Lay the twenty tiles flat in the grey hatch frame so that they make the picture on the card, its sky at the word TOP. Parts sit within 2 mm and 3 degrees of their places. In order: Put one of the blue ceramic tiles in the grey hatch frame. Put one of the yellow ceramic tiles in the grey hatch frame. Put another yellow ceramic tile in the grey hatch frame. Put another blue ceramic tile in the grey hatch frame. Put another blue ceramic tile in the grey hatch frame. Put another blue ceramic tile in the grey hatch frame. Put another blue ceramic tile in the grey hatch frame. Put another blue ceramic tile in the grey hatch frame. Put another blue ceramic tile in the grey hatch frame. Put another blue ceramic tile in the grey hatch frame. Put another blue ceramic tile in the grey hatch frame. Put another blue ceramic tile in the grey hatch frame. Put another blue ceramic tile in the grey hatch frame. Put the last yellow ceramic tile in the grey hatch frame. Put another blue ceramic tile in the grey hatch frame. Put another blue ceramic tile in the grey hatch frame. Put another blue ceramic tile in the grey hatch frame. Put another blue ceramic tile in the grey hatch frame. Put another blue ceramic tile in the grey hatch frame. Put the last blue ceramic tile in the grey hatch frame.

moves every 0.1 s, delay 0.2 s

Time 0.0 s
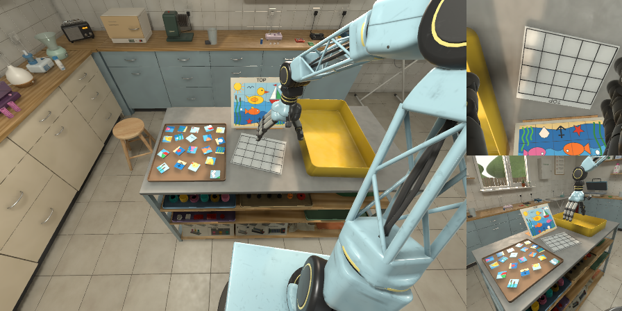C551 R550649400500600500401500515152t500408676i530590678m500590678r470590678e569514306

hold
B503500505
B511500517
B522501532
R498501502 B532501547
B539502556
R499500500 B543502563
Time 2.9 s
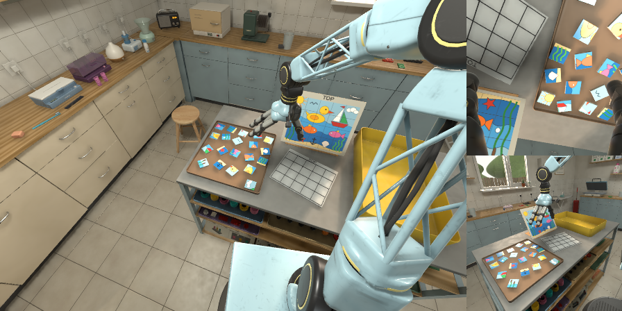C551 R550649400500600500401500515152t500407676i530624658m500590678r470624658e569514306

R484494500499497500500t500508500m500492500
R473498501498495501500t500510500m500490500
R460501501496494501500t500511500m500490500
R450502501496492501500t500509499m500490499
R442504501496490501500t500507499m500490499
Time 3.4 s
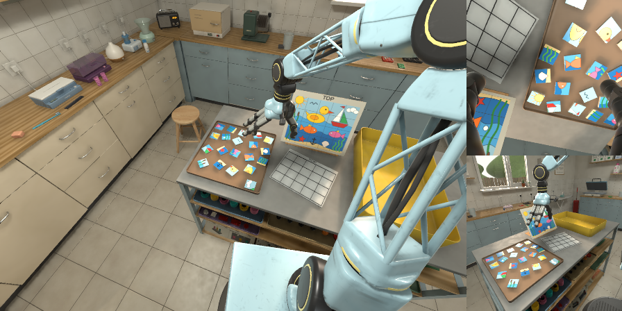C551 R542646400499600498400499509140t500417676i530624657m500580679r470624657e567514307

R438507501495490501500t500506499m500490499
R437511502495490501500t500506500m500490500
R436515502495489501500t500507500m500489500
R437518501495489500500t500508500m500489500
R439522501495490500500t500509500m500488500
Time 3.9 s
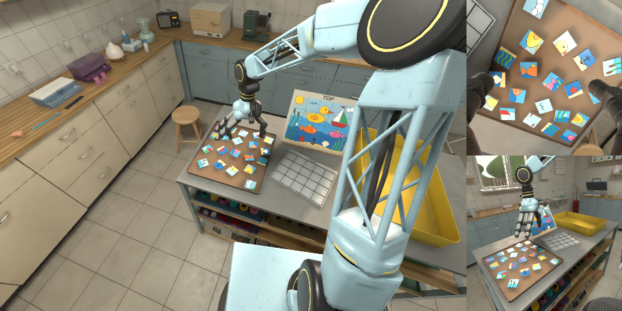C551 R509650401499599489400498491114t500427676i530624657m500564678r470624657e560521320

R442527501496491501500t500509500m500488500
R445532501496491501500t500509500m500488497
R448537500496492500500t500509500m500488491
R452543501497492500500t500509500m500489487
R461546500498493500500t500509500m500495493
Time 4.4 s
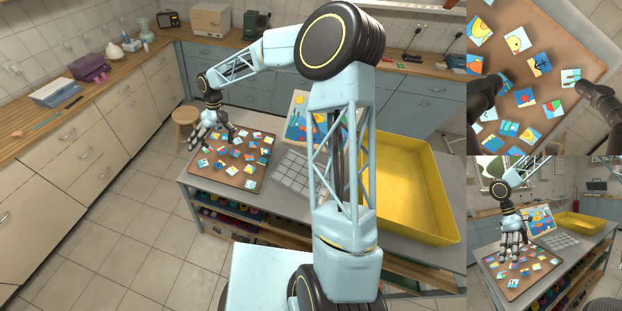C551 R478665401503598480404497473084t500439676i530624657m500546676r470624657e545536340

R471546500499495501500t500509499m500496492
R482541500500497501500t500510495
R491534500500499501500t500511490
R497525501t500511485
R499517501t500510492m500496498
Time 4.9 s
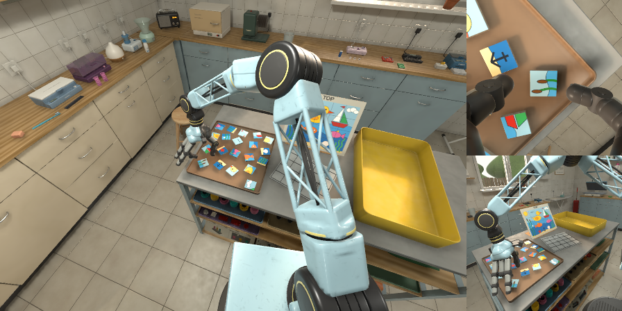C551 R461688401506597476407496464060t500452674i530624657m500535662r470624657e530556354

R500509500t500509500i500496503m500488495r500496503
Rt500498501i500500499m500501500r500500499
Rt500499495m500504501r500501499
R501500500t500498494
Ri500502499
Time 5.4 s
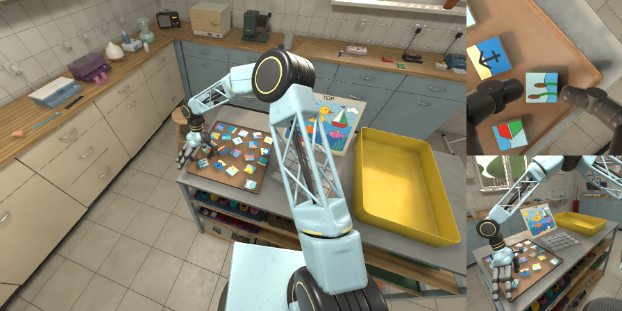C551 R460695402505597476407496464043t500464664i530622659m500530660r470622659e528560357

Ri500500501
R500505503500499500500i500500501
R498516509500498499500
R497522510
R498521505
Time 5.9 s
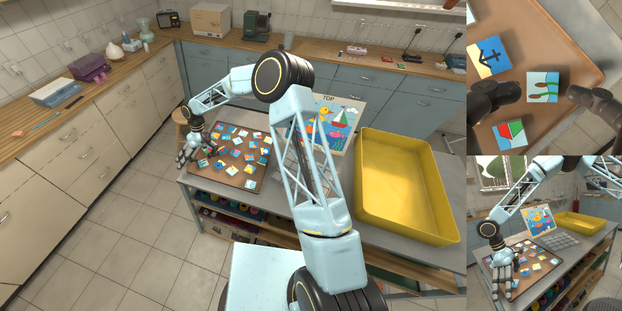C551 R460696403505597476407496463049t500463659i530625657m500535661r470625657e528561358

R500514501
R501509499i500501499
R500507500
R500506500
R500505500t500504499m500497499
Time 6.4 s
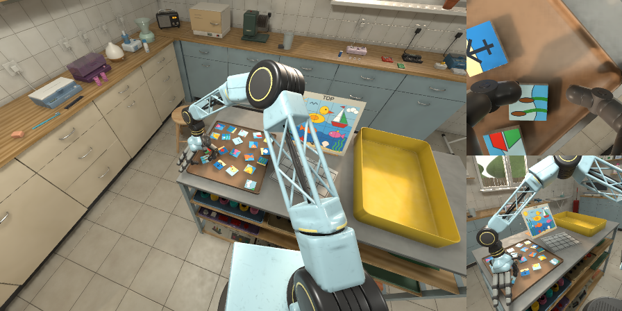C551 R460705405506597476407497463049t500463659i530624658m500535661r470624657e526568361

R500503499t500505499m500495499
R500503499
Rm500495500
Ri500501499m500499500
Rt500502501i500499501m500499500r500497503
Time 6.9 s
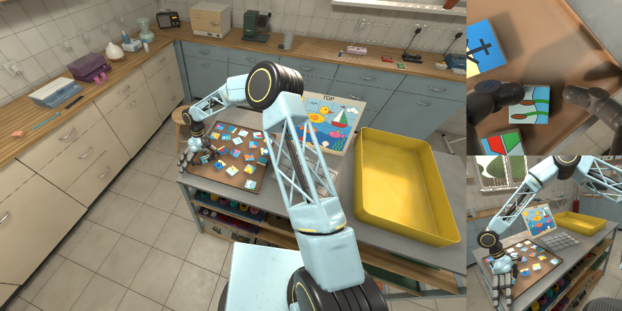C551 R460707405506597476407497463041t500467657i530623658m500531660r470624657e525569361

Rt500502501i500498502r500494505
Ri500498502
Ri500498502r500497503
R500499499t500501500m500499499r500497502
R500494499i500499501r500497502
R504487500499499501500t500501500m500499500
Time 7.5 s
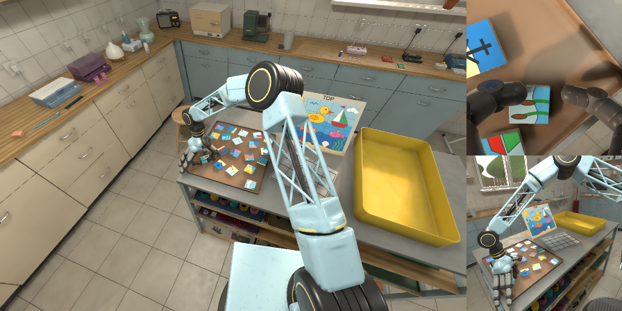C551 R460707405506597477407497463037t500469657i530621661m500529660r470619662e525569361

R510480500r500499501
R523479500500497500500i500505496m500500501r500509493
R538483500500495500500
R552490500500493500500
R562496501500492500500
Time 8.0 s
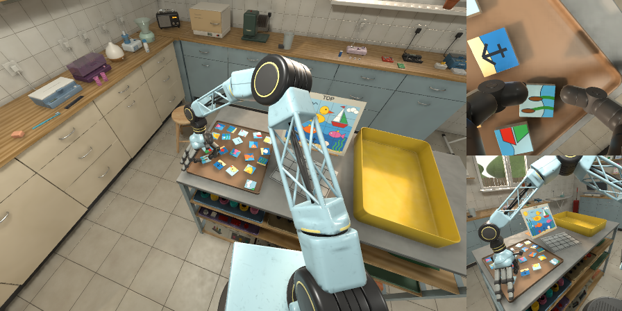C551 R464699405506597476408496460035t500470657i530621661m500528660r470618662e530563359

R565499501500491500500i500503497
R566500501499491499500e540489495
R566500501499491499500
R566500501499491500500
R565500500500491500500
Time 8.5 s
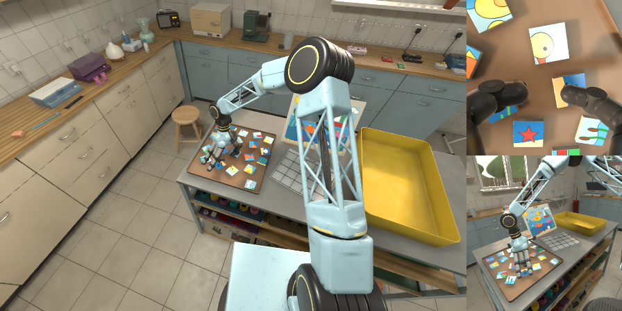C551 R496697405509597478415496447035t500470657i530622659m500529660r470625657e550554356

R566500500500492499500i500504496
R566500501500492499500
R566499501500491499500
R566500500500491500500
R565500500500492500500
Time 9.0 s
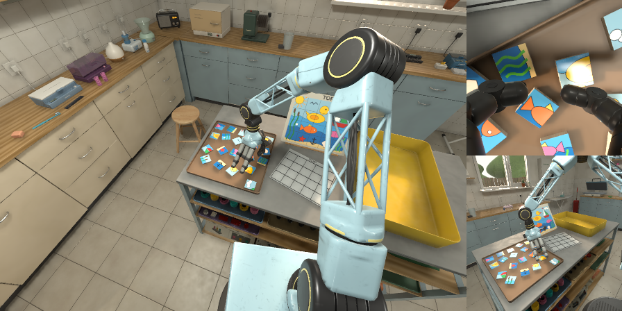C551 R532697405513597479426496433035t500470657i530622659m500529660r470625657e569549350

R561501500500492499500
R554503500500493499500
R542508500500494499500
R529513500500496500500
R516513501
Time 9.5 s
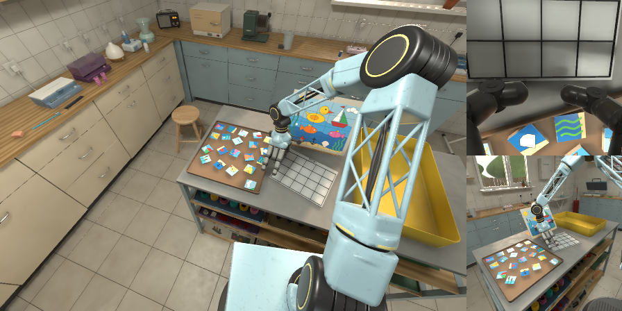C551 R566697405516597482437496422035t500470657i530622659m500529660r470625657e586546344

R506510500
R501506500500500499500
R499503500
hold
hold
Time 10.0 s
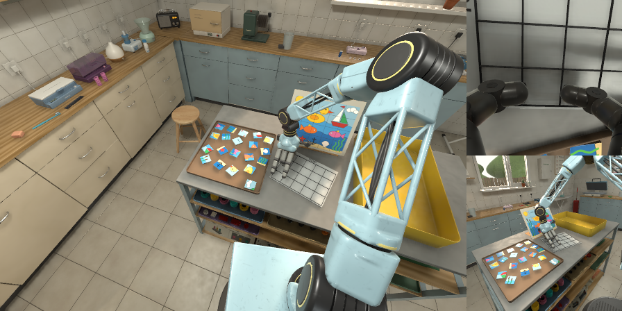C551 R574703405517597482440495420035t500470657i530622659m500529660r470625657e590550345

hold
R500494500t500496500m500503500
R500486500t500493501m500507501
R498479499m500506501
R496477499501501500500
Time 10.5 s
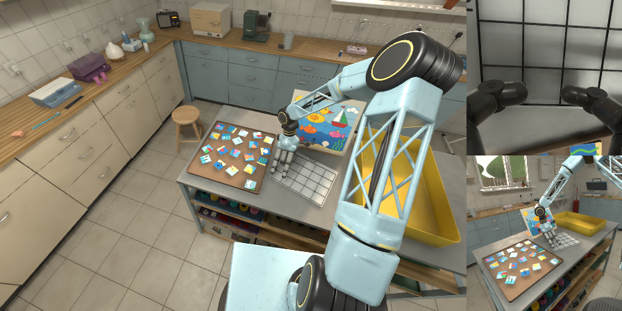C551 R574702405517597482440496420038t500469658i530622659m500530660r470625657e590549345

R493484499501502499500
R492494499501502499500
R494500500
R498501500500501500500
hold
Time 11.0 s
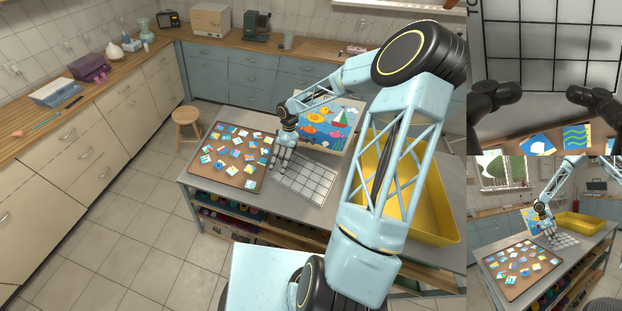C551 R571694404517597483438498421048t500463658i530622659m500535661r470625657e587543340

hold
R498496500
R494492500500501500500
R484494501500502500500e495499501
R472498502500504500500e490502506
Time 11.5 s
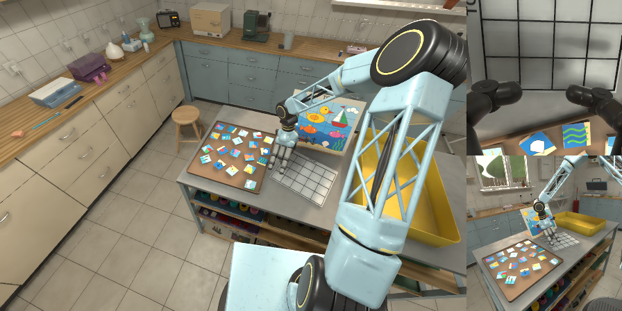C551 R570693404517597483437498422048t500463658i530622659m500535661r470625657e587543340

R459500503500505500500e482504510
R449500503500507500500
R441500503499508500500
R437500503499508500500
R435500504500509500500
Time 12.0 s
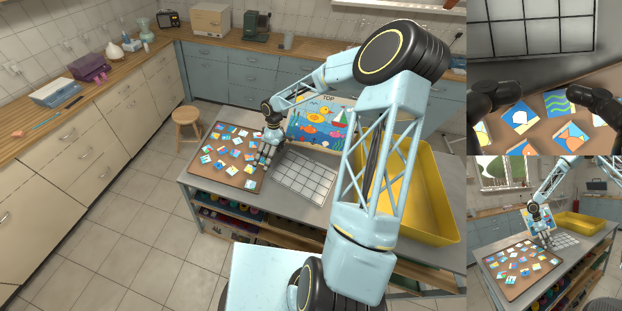C551 R550692406516597482430498429048t500463658i530622659m500535661r470625657e579544344

R435500504500509501500
R435500503500508501500
R435500504500508501500
R435500503500509501500
R435500503500509501500
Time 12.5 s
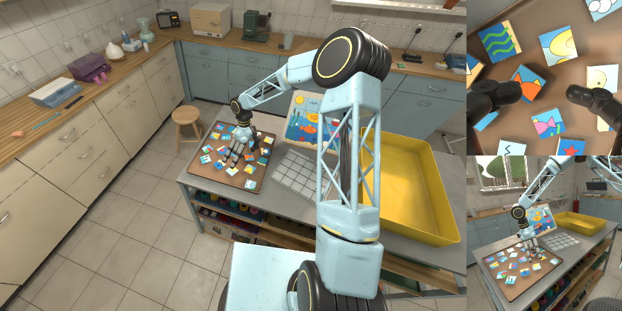C551 R515692408512597479419497441048t500463658i530622659m500535661r470625657e561549352

R435500504500509501500
R436501504500508501500
R440505503500508501500
R446509503500507500500
R457514502500506501500
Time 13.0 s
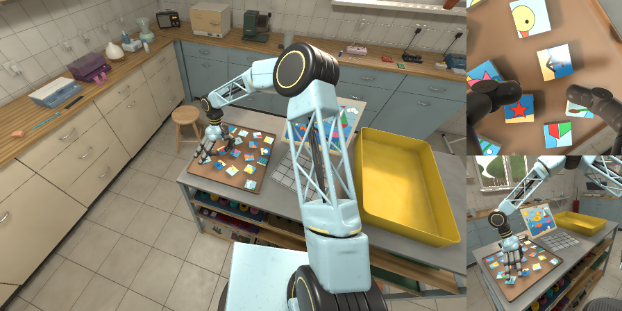C551 R480692410508597476411496455048t500463658i530622659m500535661r470625657e541558358

R470518501501504501500
R485518501501502501500
R494515501
R499509500
hold
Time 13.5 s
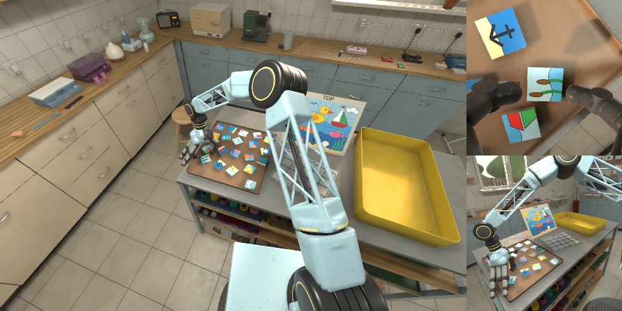C551 R462701412506597476407496463048t500463658i530622659m500535661r470625657e528568362

hold
hold
R500506500
R500511501
R501511501
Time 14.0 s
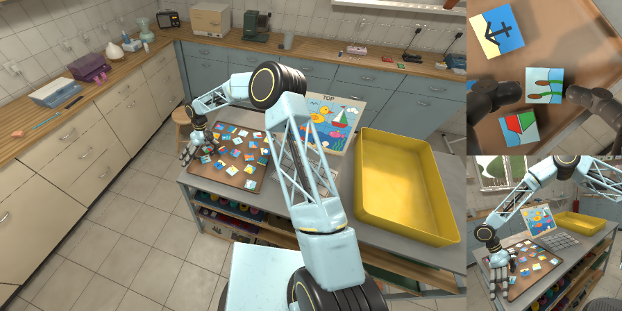C551 R462702412505597476407496463048t500463658i530622659m500535661r470625657e527570362

R501507500t500501499i500503498m500499499
R500504499t500504499m500495499
R500502500
Rm500495500
R501500500t500504500
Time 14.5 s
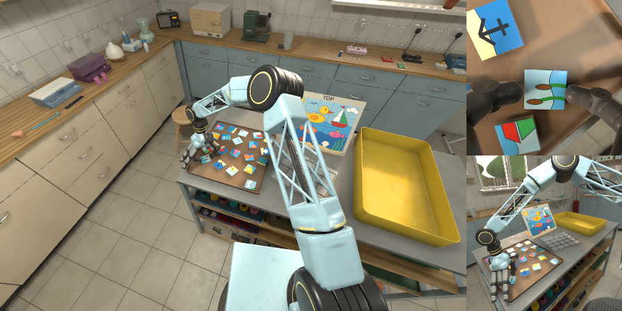C551 R462707412505597476407496463044t500465658i530624658m500532660r470625657e527572363

Rt500503500i500499501m500498499r500499501
Ri500495504r500497502
Ri500494505r500496503
Ri500494505r500497503
R500499500i500496504r500495504
R500495500
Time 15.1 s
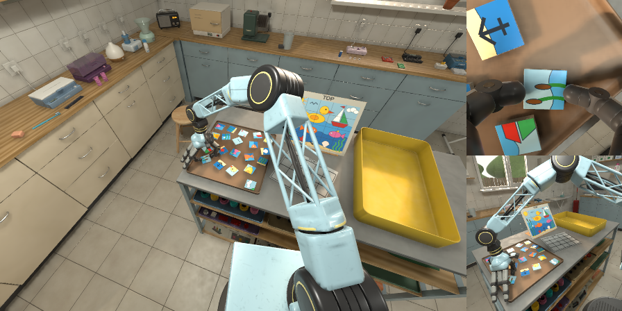C551 R462707412505597476407496463041t500467658i530621660m500532661r470621660e527572363

R501490500
R506483499t500501499i500501499r500498502
R514479499500499500500e514485496
R529480499500496500500e523482495
R544486498500494500500r500502499
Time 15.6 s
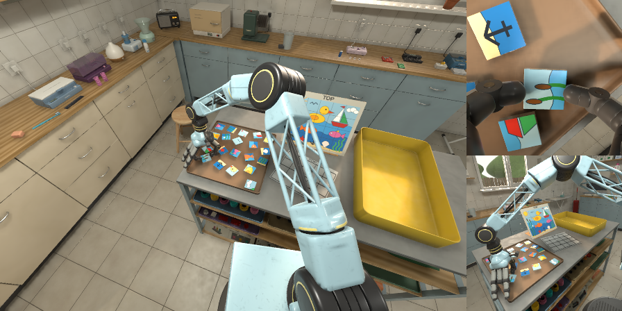C551 R463703412505597476407496463041t500467658i530617663m500532660r470617663e528570362

R556492497500492500500
R562497497499491500500
R564500497499491500500
R565500497500491499500
R565499497500491499500
